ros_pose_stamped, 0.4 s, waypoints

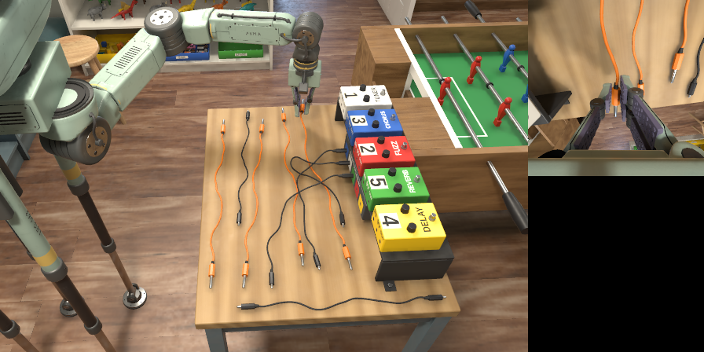R 768 232 70, 1 5 -100, -98 20 0, 12. Base. Camera 583 -745 843, 5 68 -73, 100 -8 0
pose: {position: {x: 0.7682, y: 0.2317, z: 0.0700}, orientation: {x: -0.633, y: 0.774, z: 0.016, w: 0.020}}
gripper: {position: 0.0124}
base: {forward: 0.0000, left: 0.0000, turn_left: 0.000}

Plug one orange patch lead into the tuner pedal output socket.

pose: {position: {x: 0.7686, y: 0.2309, z: 0.1063}, orientation: {x: -0.428, y: 0.903, z: 0.010, w: 0.024}}
gripper: {position: 0.0000}
base: {forward: -0.0001, left: 0.0000, turn_left: 0.000}
